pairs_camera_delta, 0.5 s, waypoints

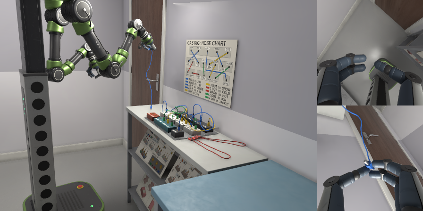R -65 -409 1773, 13 32 94, -83 -49 28, 1, tips 0 -10 129, 12 12 132, -12 4 129. L -512 -222 1959, -13 83 55, 86 37 -36, 16, tips 0 17 130, 12 -16 131, -12 -16 130. Base. Camera 1334, 3 -97 -24

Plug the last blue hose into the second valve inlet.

R: position x=+14 y=-94 z=+0 rotation rx=+3.6 ry=-9.3 rz=-4.1 grip=-1 thumb thumb_x=+0 thumb_y=+4 thumb_z=-2 index index_x=+0 index_y=-7 index_z=-4 middle middle_x=+0 middle_y=-1 middle_z=+0 | L: position x=+0 y=+0 z=+0 grip=+1 thumb thumb_x=+0 thumb_y=+0 thumb_z=+0 index index_x=+0 index_y=+1 index_z=+0 middle middle_x=+0 middle_y=+1 middle_z=+0
